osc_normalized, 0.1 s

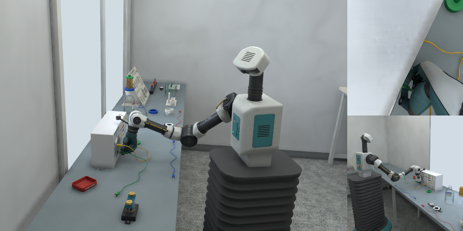R 571 -400 53, 44 64 -63, -18 -62 -76, 0, tips 17 35 106, 19 56 108, 7 45 62, -10 43 56, -22 42 50. Base. Camera 683 1399 896, -20 -93 -32, -98 20 5

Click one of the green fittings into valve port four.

[0.006, -0.001, 0.000, 0.013, 0.009, -0.007, 1.00, -0.001, 0.019, -0.012, 0.000, -0.012, -0.012, 0.000, 0.000, 0.000, 0.000, 0.000, 0.000, 0.000, 0.000, 0.000, 0.000, 0.000, 0.000]
